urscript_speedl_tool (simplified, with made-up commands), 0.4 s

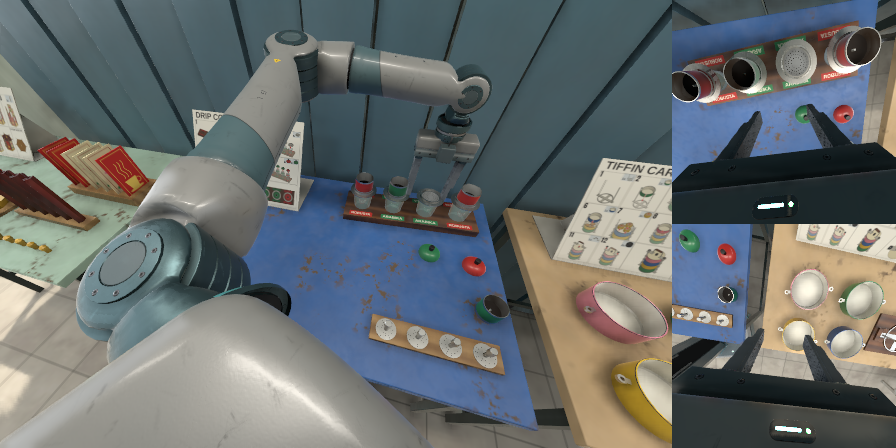R 602 279 126, 0 100 0, 98 0 -22, 71. L 253 416 482, 0 100 0, 97 0 -24, 82. Base. Head 44 49. Camera 596, 0 75 66, 100 0 0

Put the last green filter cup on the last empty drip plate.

right: speedl(in_tool([0.000, 0.001, 0.000, 0.00, 0.00, 0.00]), a=5)
right: rq_move(113)
left: speedl(in_tool([-0.211, 0.192, 0.058, 0.00, 0.00, 0.00]), a=5)
left: rq_move(92)
set_base([0.000, 0.000, 0.000])
set_head([0.00, 0.00])
